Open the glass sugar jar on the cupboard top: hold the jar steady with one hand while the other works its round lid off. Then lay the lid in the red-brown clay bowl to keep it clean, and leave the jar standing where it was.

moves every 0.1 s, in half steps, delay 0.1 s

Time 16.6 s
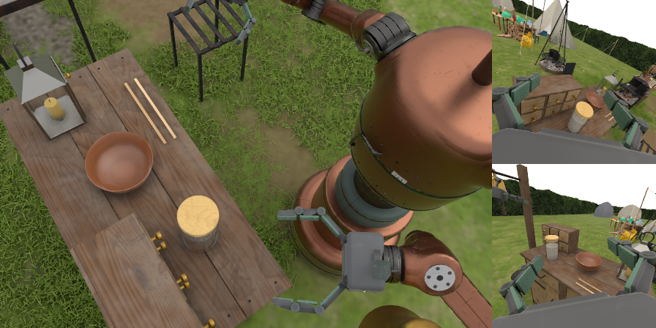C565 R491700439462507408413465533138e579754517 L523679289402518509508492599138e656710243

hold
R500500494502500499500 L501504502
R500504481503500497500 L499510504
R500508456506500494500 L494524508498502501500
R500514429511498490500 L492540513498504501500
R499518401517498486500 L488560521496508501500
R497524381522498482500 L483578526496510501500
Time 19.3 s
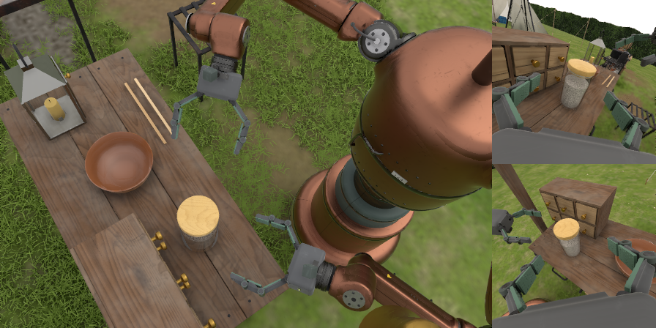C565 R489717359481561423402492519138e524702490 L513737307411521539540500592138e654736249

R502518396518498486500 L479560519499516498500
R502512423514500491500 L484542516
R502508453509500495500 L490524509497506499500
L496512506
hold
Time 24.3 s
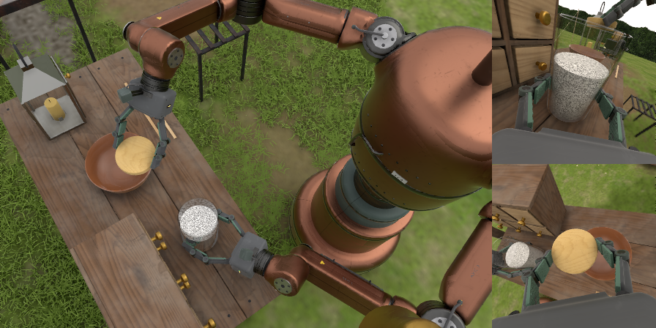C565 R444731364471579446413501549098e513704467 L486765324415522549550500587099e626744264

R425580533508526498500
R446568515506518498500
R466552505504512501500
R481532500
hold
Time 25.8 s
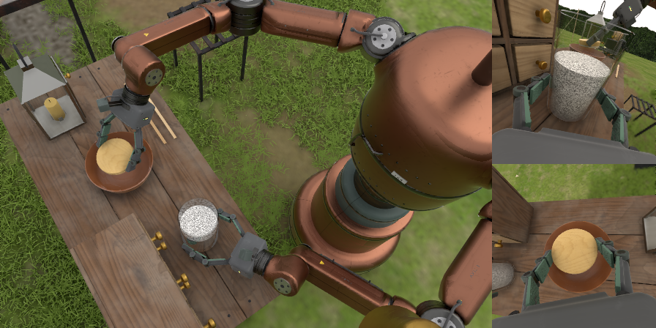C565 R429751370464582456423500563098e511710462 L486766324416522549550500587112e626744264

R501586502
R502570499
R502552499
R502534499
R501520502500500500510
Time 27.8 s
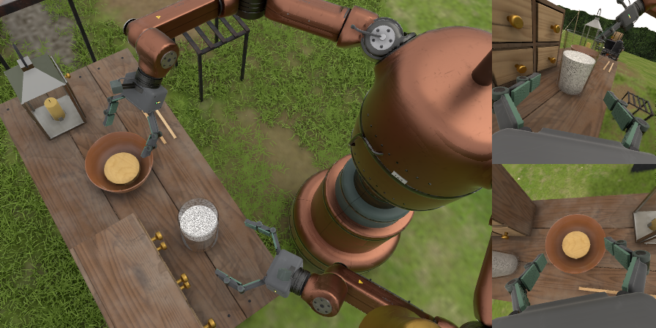C565 R436742380462581455423499564133e516705475 L509760311415523548549500587138e649737251

R526456529498498501500 L536466482
R516476516 L520480489
hold
R503496503
hold
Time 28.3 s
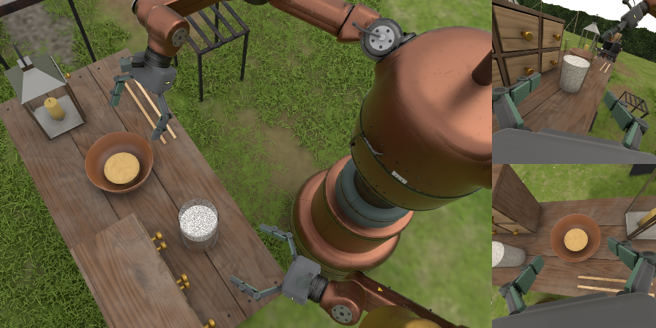C565 R441733386462580453422500563138e520700483 L516753307415522548550500587138e656730247

hold
hold
hold
R501498502
hold
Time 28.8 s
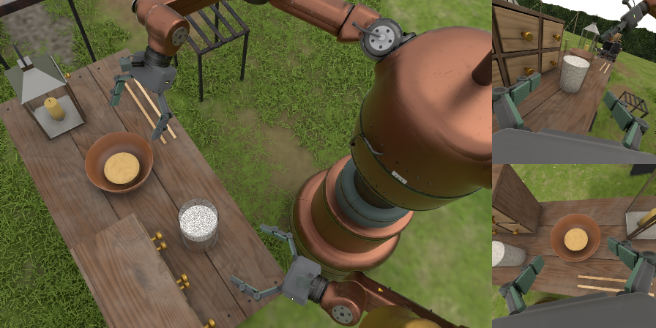C565 R441733386462580453422500563138e520700483 L516753307415522549550500587138e656730247

hold
hold
hold
hold
hold
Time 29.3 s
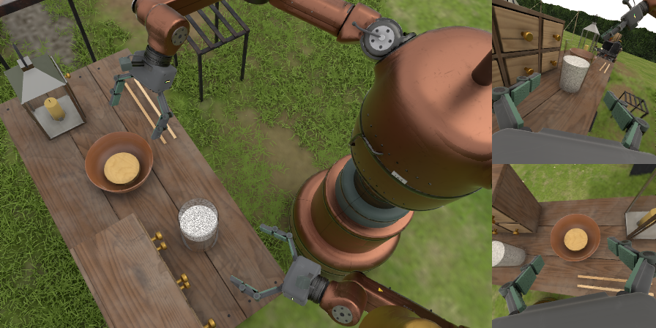C565 R441732386462580453422500563138e520700483 L516753307415522549550500587138e656730247

hold
hold
hold
hold
hold
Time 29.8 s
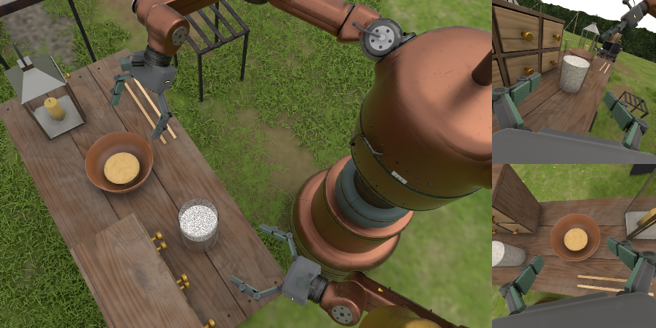C565 R441732386462580453422500563138e520700483 L516753307415522549550500587138e656730247

hold
hold
hold
hold
hold
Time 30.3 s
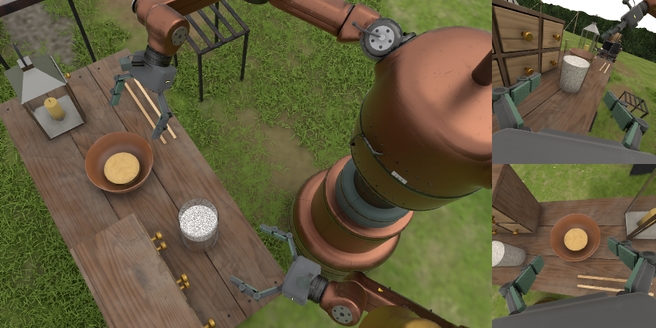C565 R441732386462580453422500563138e520700483 L516753307415522549550500587138e656730247

done
